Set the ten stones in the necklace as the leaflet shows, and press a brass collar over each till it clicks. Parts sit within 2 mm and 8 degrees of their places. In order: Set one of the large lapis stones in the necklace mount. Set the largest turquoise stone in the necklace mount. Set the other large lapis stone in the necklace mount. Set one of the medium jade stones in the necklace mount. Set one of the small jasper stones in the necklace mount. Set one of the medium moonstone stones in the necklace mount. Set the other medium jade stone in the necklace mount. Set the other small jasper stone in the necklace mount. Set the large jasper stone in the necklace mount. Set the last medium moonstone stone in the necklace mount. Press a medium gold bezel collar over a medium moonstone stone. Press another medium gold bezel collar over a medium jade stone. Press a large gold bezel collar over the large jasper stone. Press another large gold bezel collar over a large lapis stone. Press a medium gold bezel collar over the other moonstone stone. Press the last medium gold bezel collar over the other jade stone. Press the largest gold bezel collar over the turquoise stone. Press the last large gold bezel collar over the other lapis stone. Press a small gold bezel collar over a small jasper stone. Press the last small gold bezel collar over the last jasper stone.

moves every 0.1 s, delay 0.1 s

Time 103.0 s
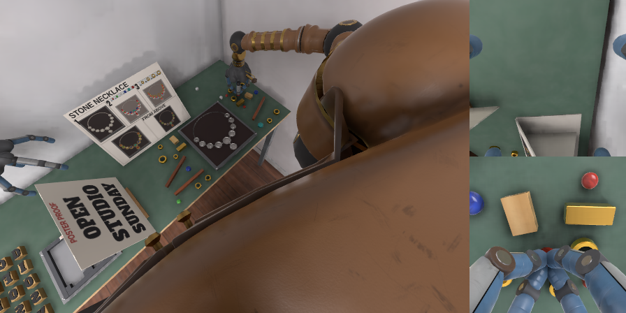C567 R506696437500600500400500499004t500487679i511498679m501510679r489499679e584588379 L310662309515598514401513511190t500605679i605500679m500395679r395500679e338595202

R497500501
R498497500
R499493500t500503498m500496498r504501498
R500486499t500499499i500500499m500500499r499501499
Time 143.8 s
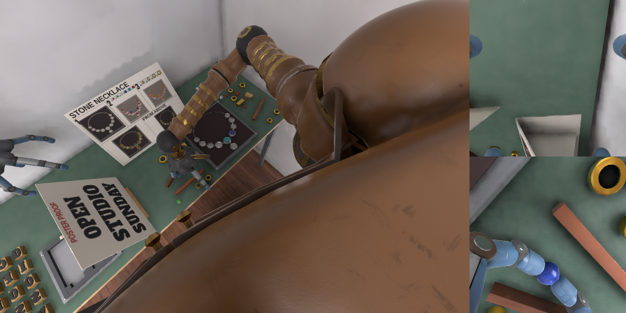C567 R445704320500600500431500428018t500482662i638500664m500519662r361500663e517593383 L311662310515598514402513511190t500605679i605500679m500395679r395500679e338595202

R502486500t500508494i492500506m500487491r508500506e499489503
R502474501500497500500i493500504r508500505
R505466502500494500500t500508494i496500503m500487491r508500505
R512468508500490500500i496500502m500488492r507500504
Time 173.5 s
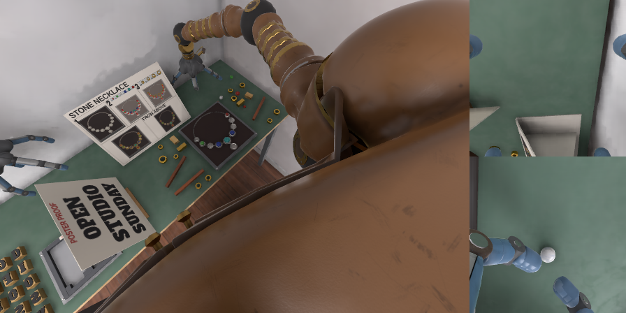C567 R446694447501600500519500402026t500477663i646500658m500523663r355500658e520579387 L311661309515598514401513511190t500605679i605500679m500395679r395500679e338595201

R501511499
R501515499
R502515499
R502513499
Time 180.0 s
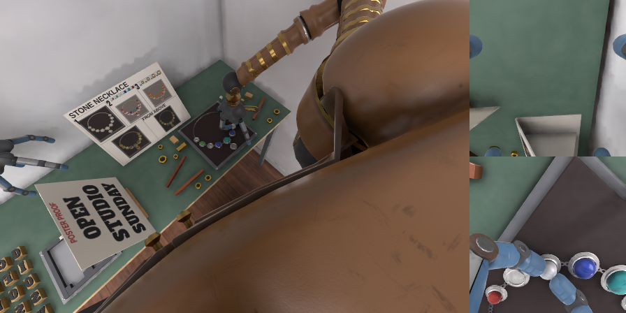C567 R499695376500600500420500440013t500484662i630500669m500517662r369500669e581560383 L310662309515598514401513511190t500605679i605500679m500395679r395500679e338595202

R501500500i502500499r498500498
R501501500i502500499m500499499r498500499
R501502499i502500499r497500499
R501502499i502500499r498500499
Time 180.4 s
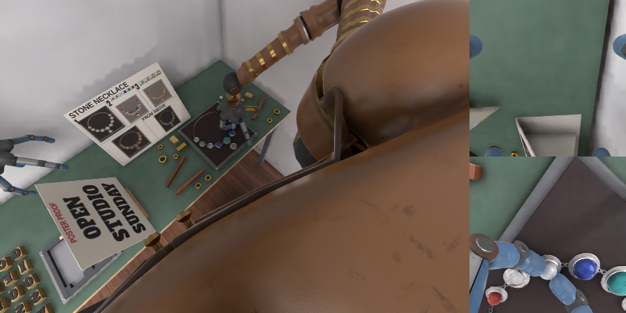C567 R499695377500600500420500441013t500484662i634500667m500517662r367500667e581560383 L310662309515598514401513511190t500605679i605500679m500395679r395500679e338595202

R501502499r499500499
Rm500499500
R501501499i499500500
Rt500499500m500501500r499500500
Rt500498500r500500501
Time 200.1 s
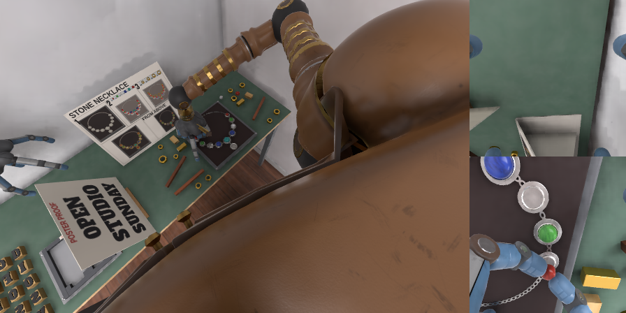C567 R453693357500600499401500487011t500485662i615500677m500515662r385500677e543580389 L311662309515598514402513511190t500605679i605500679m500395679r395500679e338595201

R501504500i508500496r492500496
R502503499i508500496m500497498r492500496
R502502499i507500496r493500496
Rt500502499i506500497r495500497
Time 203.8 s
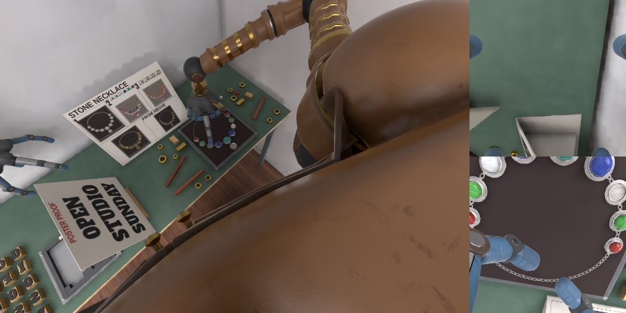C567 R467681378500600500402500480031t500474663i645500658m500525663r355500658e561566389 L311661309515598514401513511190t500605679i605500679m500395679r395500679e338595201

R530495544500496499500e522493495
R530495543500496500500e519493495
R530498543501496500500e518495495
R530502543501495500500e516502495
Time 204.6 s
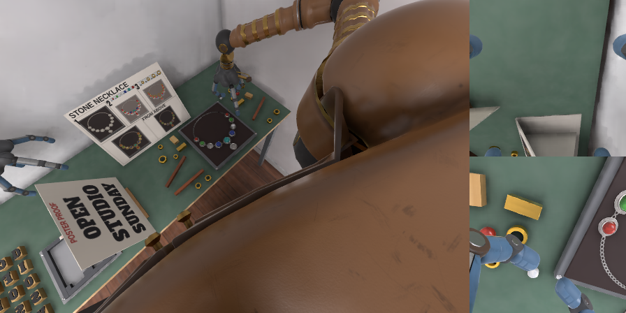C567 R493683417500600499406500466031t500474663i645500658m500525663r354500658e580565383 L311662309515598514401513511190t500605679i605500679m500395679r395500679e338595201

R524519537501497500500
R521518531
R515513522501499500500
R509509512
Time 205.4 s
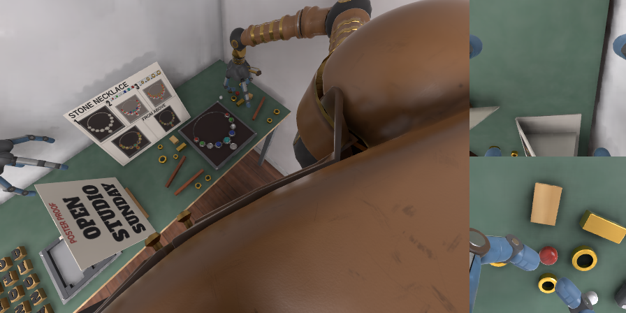C567 R506694438500600499408499462031t500474663i646500658m500525663r354500658e581574382 L311661309515598514401513511190t500605679i605500679m500395679r395500679e338595201

hold
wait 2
R500499498
hold
R500499499
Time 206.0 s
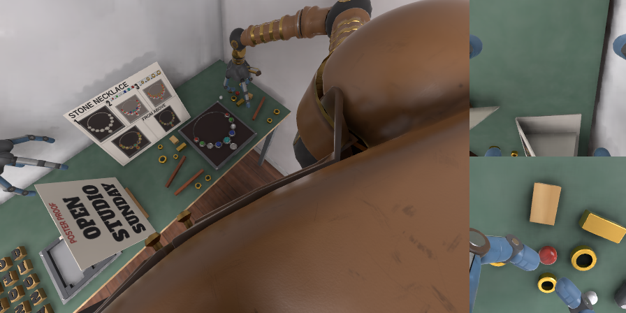C567 R506694438500600499407500462031t500474663i646500658m500525663r354500658e581574382 L311661309515598514401513511190t500605679i605500679m500395679r395500679e338595201

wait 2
R500505499
R500511499e490506503
R500514499e489508503
R500513500501500500500e491511502
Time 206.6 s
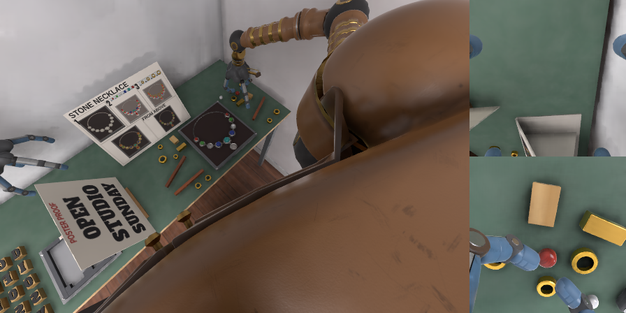C567 R506696438500600499407500462031t500474663i646500658m500525663r354500658e579575383 L311661309515598514401513511190t500605679i605500679m500395679r395500679e338595201

R501513499
R501511499
R500507498
R500504499
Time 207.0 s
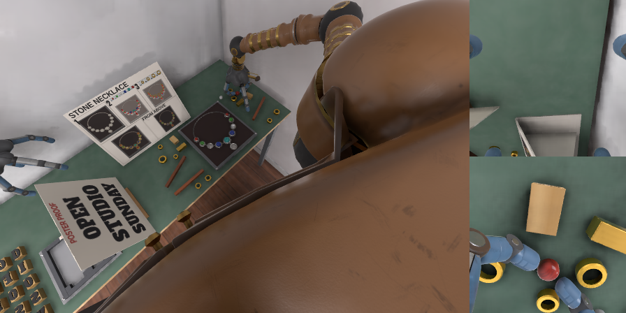C567 R506703438500600500407500462031t500474663i646500658m500525663r354500658e578579383 L311661309515598514401513511190t500605679i605500679m500395679r395500679e338595201

hold
Rm499501500
Rt500502500m499498500
Rt500504500m499496500
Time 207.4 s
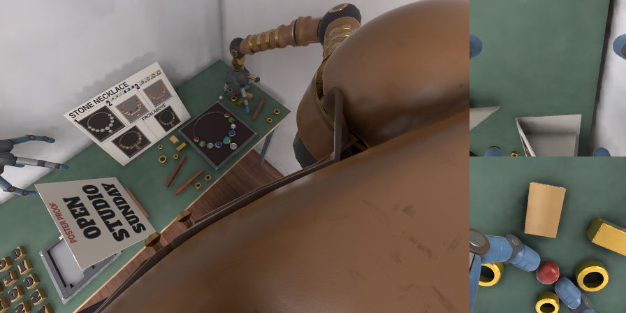C567 R506703438500600500407500462030t500475662i646500658m500525662r354500658e578580383 L310661309515598514401513511190t500605679i605500679m500395679r395500679e338595202

Rt500504501
Rt500504501m500496501
Rt500504501m500496501
Rt500504501m500496501
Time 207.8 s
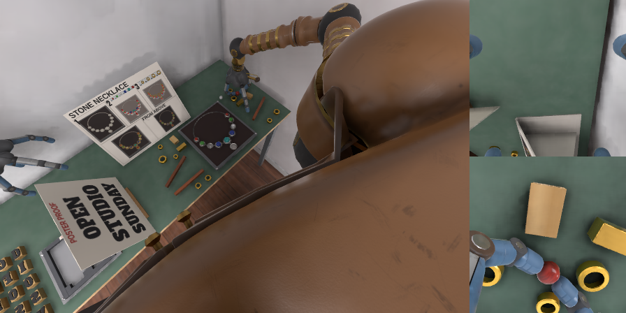C567 R506703438500600500407500462020t500480662i646500658m500520662r354500658e578580383 L311661309515598514401513511190t500605679i605500679m500395679r395500679e338595201

Rt500500499m500499500
Rt500501498i497500503m500497497r504500503
Rt500502497i493500506m500496496r507500506
R501501499i492500506r508500506
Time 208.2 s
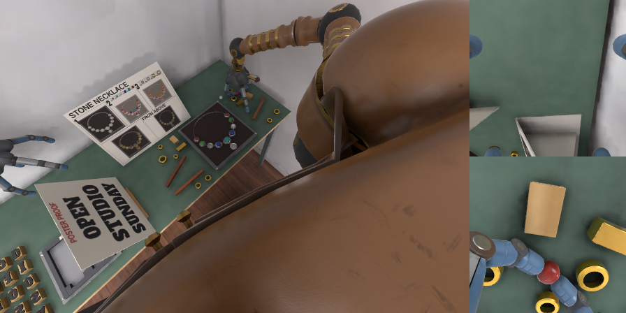C567 R506704438500600500407500462018t500481662i644500659m500519662r357500659e578580383 L310661309515598514401513511190t500605679i605500679m500395679r395500679e338595201

Rt500503499i492500506m500496498r508500506
Ri492500506r508500506
hold
R500500499t500503498i492500506m500494497r508500505
R500493499t500506496m500490494r508500505
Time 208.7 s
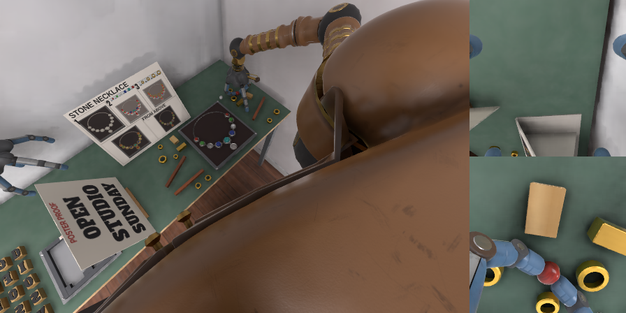C567 R506703438500600500407500462018t500481662i638500664m500519662r362500664e578580383 L311661309515598514401513511190t500605679i605500679m500395679r395500679e338595202

R501484498t500508495i492500505m500487492r508500505
R501473497i492500505r507500505
R501465492i492500505m500487491r507500504e504477502
R500465479t500508495i492500505r508500504
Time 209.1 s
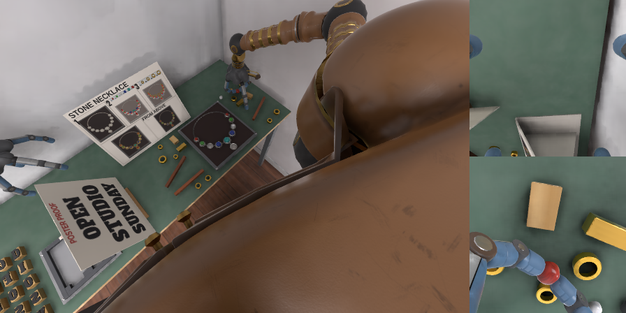C567 R506697437500600500407500462017t500482662i629500670m500518662r371500670e580576382 L311661309515598514402513511190t500605679i605500679m500395679r395500679e338595201

R498469466i491500505r508500504
R498476456
R498483451m501487491r504500503e511483496
R498488449i497500501r504500503
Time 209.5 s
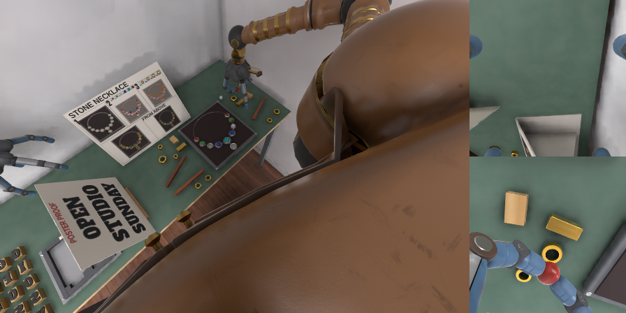C567 R505683424500600501407500462016t500482662i619500676m500518662r380500674e588564380 L311661309515598514401513511190t500605679i605500679m500395679r395500679e338595201

R497491448
R497493447
R497495446e504495498
R498499447e500497500
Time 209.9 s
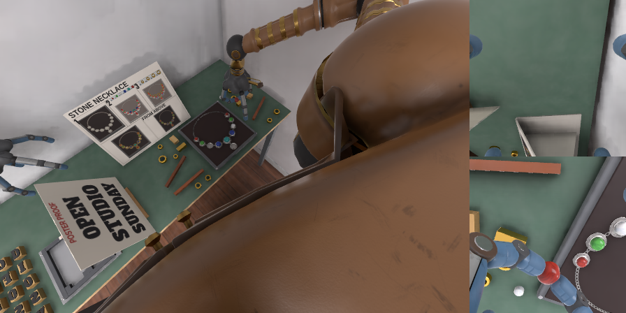C567 R504679404500600501407500462016t500482662i616500677m500518662r383500677e593558378 L310661309515598514402513511190t500605679i605500679m500395679r395500679e338595201

R497504448
R497509448
R497512448
R497513449
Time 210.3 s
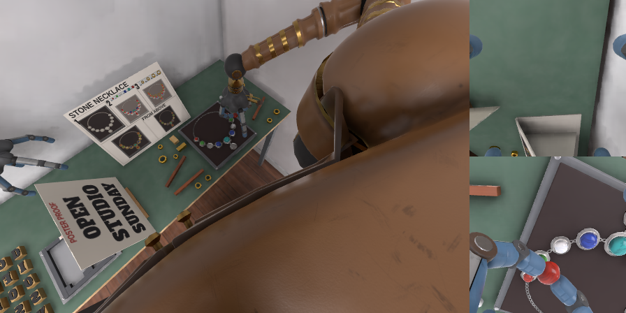C567 R502681378500600501407500462016t500482662i616500677m500518662r384500677e594560378 L310661309515598514402513511190t500605679i605500679m500395679r395500679e338595202

R497513450
R498513453
R498511459e489520504
R499507471
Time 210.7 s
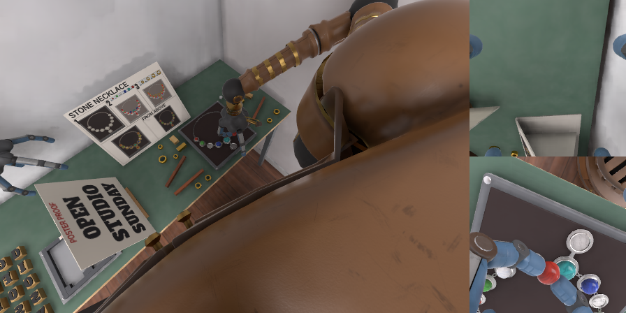C567 R500687356500600500407500462016t500482662i616500677m500518662r384500677e591570378 L310661309515598514401513511190t500605679i605500679m500395679r395500679e338595202

R500504481
R500502490
hold
hold
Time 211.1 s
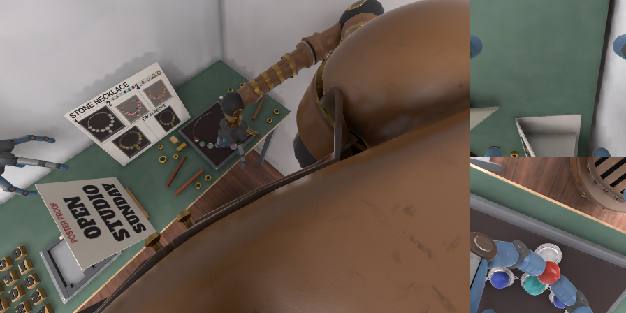C567 R500690347500600500407500462016t500482662i616500677m500518662r384500677e589576379 L310662309515598514401513511190t500605679i605500679m500395679r395500679e338595202

R501499500
hold
hold
R501502500t500505497i499500500m500489493r501500500
R501505500t500504497m500492494
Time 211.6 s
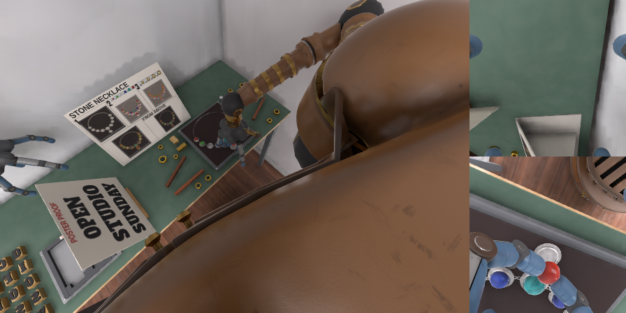C567 R499690347500600500407500462016t500482662i616500677m500518662r384500677e589575379 L310662309515598514401513511190t500605679i605500679m500395679r395500679e338595202

R501506500t500503498m500493495
R501505500t500502499m500494496
R501505500i502500499m500495497r497500499
R501506500t500502499i505500498m500496497r495500498
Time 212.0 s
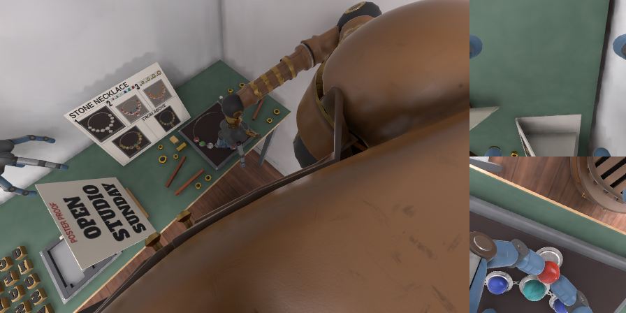C567 R499692347500600500408500462017t500481663i615500677m500518662r385500677e588577379 L310662309515598514401513511190t500605679i605500679m500395679r395500679e338595202

R501506500i508500497m500497498r493500496
R501505499t500502499i508500496r492500496
R501504499i507500496r492500496
Ri506500496r493500496
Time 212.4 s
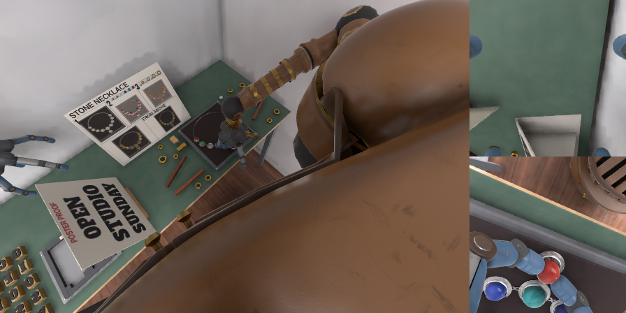C567 R500695348500600500407500462018t500481663i623500673m500519663r376500673e588579379 L310662309515598514401513511190t500605679i605500679m500395679r395500679e338595202

R500501499i506500497m500497498r495500497
Ri505500498r496500497
Ri503500498r497500498
Ri501500499r497500498
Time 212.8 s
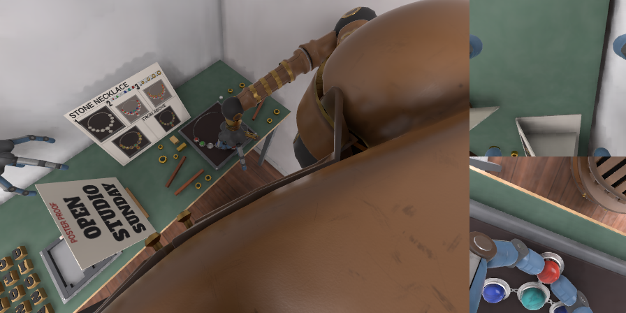C567 R499696348500600500407500462018t500481663i631500669m500519663r370500669e588580379 L310662309515598514401513511190t500605679i605500679m500395679r395500679e338595202

Rt500501499i502500498
Rr498500499
R501501500i502500499m500498499r498500499
R501502500i502500499r498500499
R501502499i502500499r498500499
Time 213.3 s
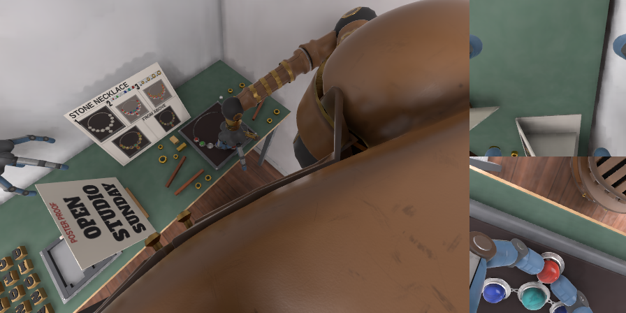C567 R499696348500600500407500462018t500481663i633500667m500519663r367500668e588580379 L310662309515598514401513511190t500605679i605500679m500395679r395500679e338595202

R501501499r499500499
R501502499m500499499
Rt500501500
Rt500499500i499500501m500501500
Rt500498501
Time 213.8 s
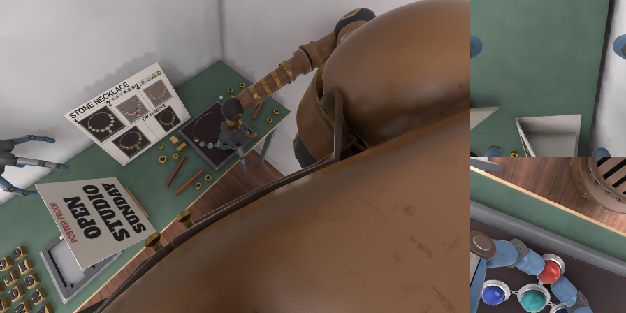C567 R499697348500600500408500462019t500481662i635500667m500519662r365500666e588581379 L310662310515598514401513511190t500605679i605500679m500395679r395500679e338595202

Rt500497501m500502501r500500501
Rt500496501m500503501
Rt500495501m500505501
Rt500495501m500506501
Rt500498500m500506502
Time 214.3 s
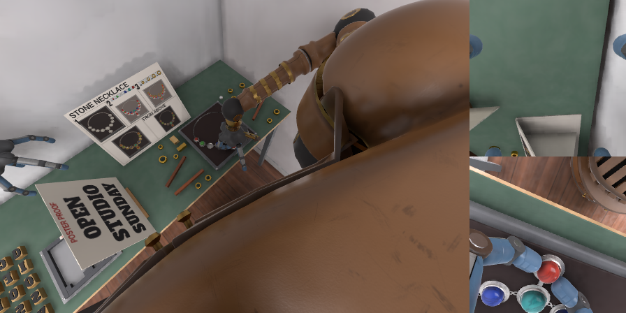C567 R499697348500600500408500462025t500476663i634500667m500521661r365500667e588581379 L310662309515598514401513511190t500605679i605500679m500395679r395500679e338595202

hold
Rt500501500m500500501
Rm500499500r501500500
hold
Rr499500499
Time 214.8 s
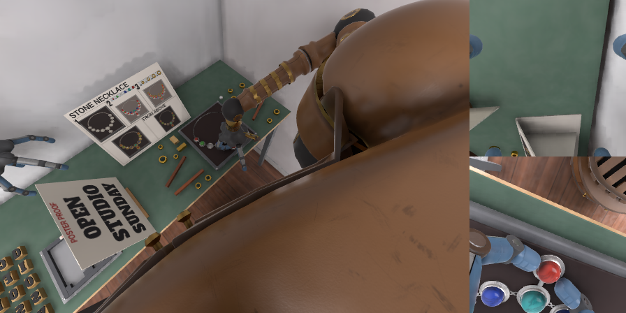C567 R499697348500600500407500462030t500476663i634500667m500525663r365500667e588581379 L310662309515598514401513511190t500605679i605500679m500395679r395500679e338595202

Rr500500499
Rm500499500r501500500
Rr501500501
R501495500t500502499i511500491m500498499r489500492
R501488500t500505497i507500494m500493496r493500495
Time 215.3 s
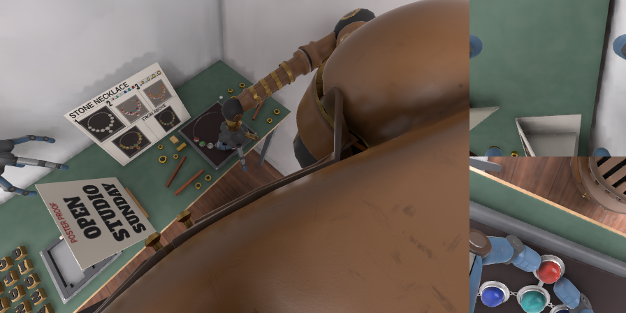C567 R499697348500600500407500462029t500476663i635500667m500524663r365500666e588581379 L310662309515598514401513511190t500605679i605500679m500395679r395500679e338595202

R500480503500502500500t500508495i502500498m500488492r503500502
R499473510500507500500t500499501i505500496m500501501r496500496
R497474520500512500500
R495481529500515500500
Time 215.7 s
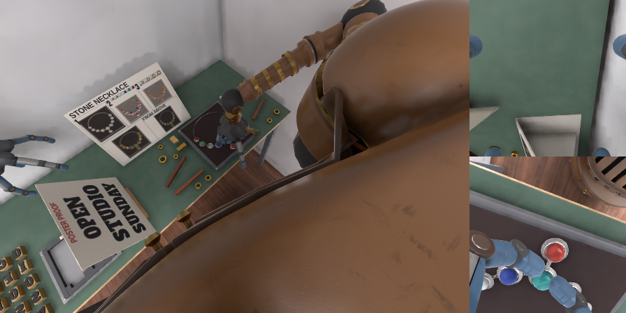C567 R499687351500600500405500469019t500480661i643500660m500518660r359500661e590575379 L310662309515598514402513511190t500605679i605500679m500395679r395500679e338595202

R494488535500517500500e501490501
R494492535500517500500e500495501
R494495532500517500500e500503500
R495497530500517500500e497503501
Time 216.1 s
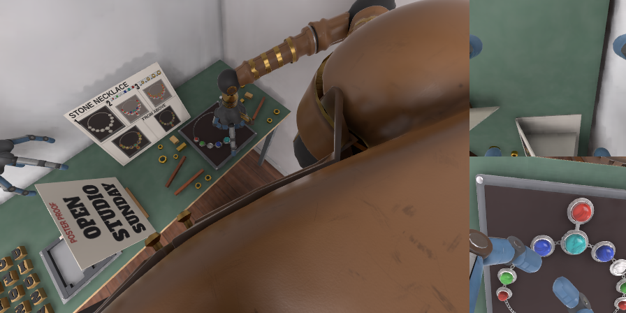C567 R496682366500600500400500495026t500477663i646500658m500523662r354500657e592571378 L310662309515598514401513511190t500605679i605500679m500395679r395500679e338595202

R495498529500516500500
R495499528501516501500
R495500527501517501500
R495499526501517500500
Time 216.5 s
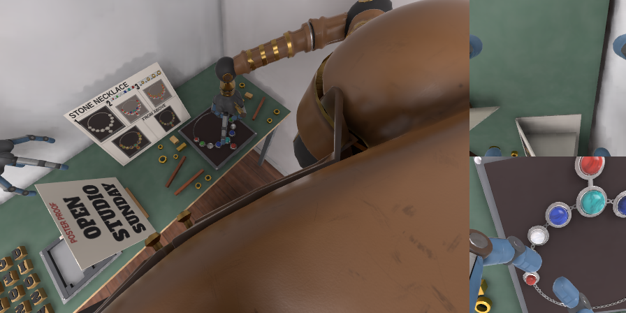C567 R494681380500600499402500521026t500477663i646500658m500523663r354500657e591573378 L310662309515598514401513511190t500605679i605500679m500395679r395500679e338595202

R496500526501517500500
R496500527500517500500
R495500526500517500500e490505504
R495501526501517500500e490505504
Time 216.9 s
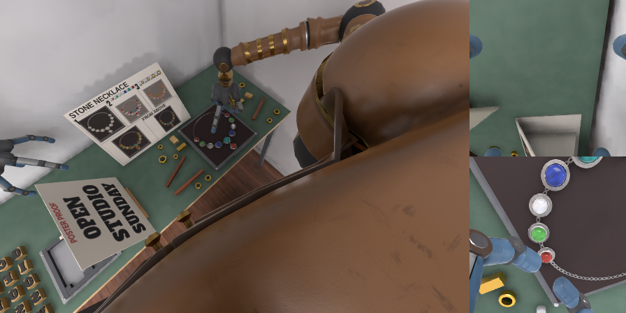C567 R492682392500600499412501547026t500477663i646500658m500523663r354500657e590576378 L310662309515598514401513511190t500605679i605500679m500395679r395500679e338595202

R495502527501517500500e489506504
R494504527501516500500e488508504
R494506528501516500500e487510504
R494508529501517501500e485512504
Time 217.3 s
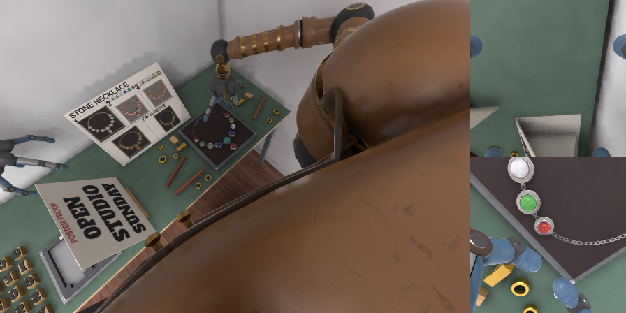C567 R489683404500600499427501568026t500477663i646500658m500523663r354500657e585578380 L310662309515598514401513511190t500605679i605500679m500395679r395500679e338595201

R493509529501517501500e482511505
R493511531501517500500
R492513532501516500500
R490514532501515500500
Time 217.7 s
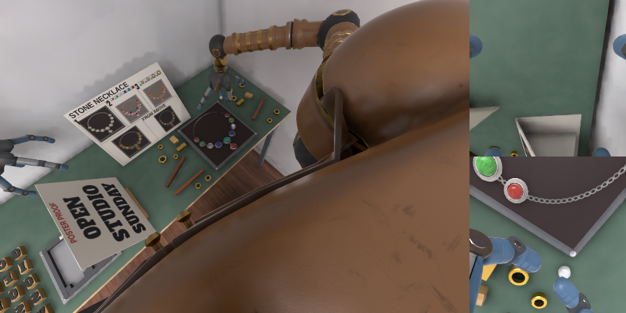C567 R486688419500600499448501585026t500477663i646500658m500523663r354500657e579583382 L311662309515598514401513511190t500605679i605500679m500395679r395500679e338595201

R491513528501511500500
R494510519501507500500e482507503
R497505510502504501500
hold
